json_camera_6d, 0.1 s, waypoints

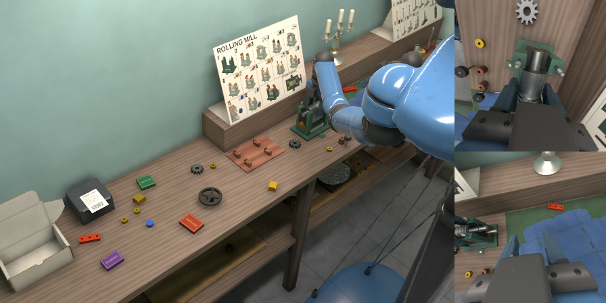R 577 -286 1896, -44 19 88, 77 -42 48, 50. L 356 -174 1879, -1 75 67, -63 -52 57, 54. Base. Camera 1224, 1 -74 -67
{"right": {"position": [0.577, -0.286, 1.896], "rotation": [-0.458, -0.888, -0.039, 0.772, -0.419, 0.478], "gripper": 0.050}, "left": {"position": [0.356, -0.174, 1.879], "rotation": [-0.774, 0.415, -0.478, -0.633, -0.522, 0.572], "gripper": 0.054}, "base": [0.000, 0.000, 0.000]}

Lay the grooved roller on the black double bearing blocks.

{"right": {"position": [0.576, -0.286, 1.896], "rotation": [-0.457, -0.889, -0.036, 0.771, -0.416, 0.482], "gripper": 0.050}, "left": {"position": [0.356, -0.173, 1.880], "rotation": [-0.774, 0.412, -0.481, -0.633, -0.521, 0.573], "gripper": 0.054}, "base": [0.000, 0.000, -0.001]}
